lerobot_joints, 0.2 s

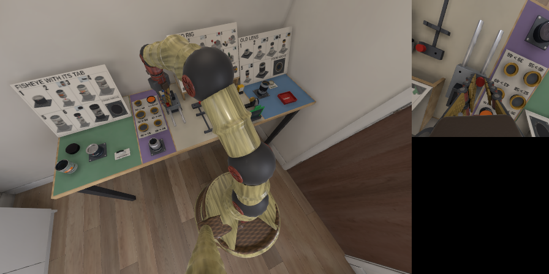R joints -17 20 22 73 0 65 168, 656 197 100, 0 0 -100, -48 88 0, 22. Torso joints 40. Base. Camera 39 172 713, 46 -16 -87, -33 -94 0
{"j1.pos": -17.3, "j2.pos": 20.1, "j3.pos": 22.1, "j4.pos": 72.7, "j5.pos": 0.1, "j6.pos": 64.7, "j7.pos": 168.4, "grip.pos": 17, "t1.pos": 39.5, "forward.pos": 0.0, "left.pos": 0.0, "turn_left.pos": 0.0}

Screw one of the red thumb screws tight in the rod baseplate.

{"j1.pos": -17.3, "j2.pos": 20.1, "j3.pos": 22.2, "j4.pos": 72.8, "j5.pos": 0.3, "j6.pos": 64.6, "j7.pos": 167.9, "grip.pos": 27, "t1.pos": 39.5, "forward.pos": -0.1, "left.pos": 0.0, "turn_left.pos": 0.0}
